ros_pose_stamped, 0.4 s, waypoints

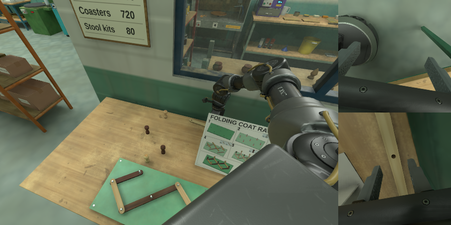R 479 -589 64, 0 0 -100, 54 -84 0, 44. L 331 450 163, 0 0 -100, 99 13 0, 110. Base. Camera 118 -42 769, 59 -36 -72, -52 -85 0
right_pose: {position: {x: 0.4791, y: -0.5895, z: 0.0642}, orientation: {x: -0.959, y: -0.282, z: -0.001, w: 0.001}}
right_gripper: {position: 0.0437}
left_pose: {position: {x: 0.3308, y: 0.4497, z: 0.1626}, orientation: {x: -0.661, y: -0.750, z: -0.001, w: 0.001}}
left_gripper: {position: 0.1100}
base: {forward: 0.0000, left: 0.0000, turn_left: 0.000}

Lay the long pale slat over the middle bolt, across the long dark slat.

right_pose: {position: {x: 0.4792, y: -0.5868, z: 0.0135}, orientation: {x: -0.958, y: -0.287, z: -0.001, w: 0.002}}
left_pose: {position: {x: 0.3312, y: 0.4496, z: 0.1625}, orientation: {x: -0.661, y: -0.750, z: -0.001, w: 0.001}}
